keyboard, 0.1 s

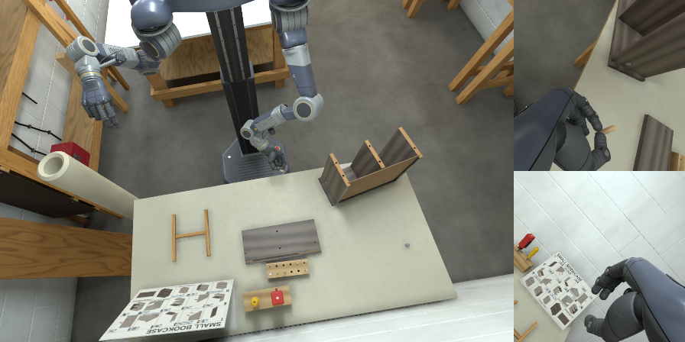R -526 698 493, 7 86 -51, 39 -50 -78, 30, tips 15 24 124, 23 69 125, 6 69 126, -10 40 66, -21 39 59. L 16 1131 485, 19 36 -91, -68 -62 -39, 0, tips 18 -36 106, 19 -54 108, 6 -43 68, -10 -41 60, -22 -40 55. Base. Camera 2031, -7 91 40, 100 8 0

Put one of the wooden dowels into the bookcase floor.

L> a1 r4 s5 k2 q2 j2
